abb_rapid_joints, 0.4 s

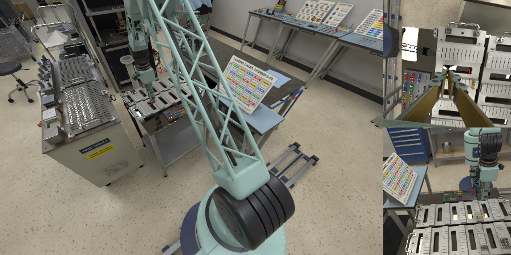R joints 4 51 88 -1 42 85, 896 -62 115, -2 0 -100, 100 3 -2, 6. Torso joints 147. Camera 43 167 795, 53 -36 -77, -56 -83 0
MoveAbsJ [3.9,50.6,88.1,-0.5,42.4,84.5], vmax, fine, tool0;
g_MoveTo 6.3;
Set_torso [147.4];

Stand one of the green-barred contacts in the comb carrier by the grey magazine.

MoveAbsJ [0.6,55.5,76.5,0.3,48.1,86.0], vmax, fine, tool0;
g_MoveTo 0.0;
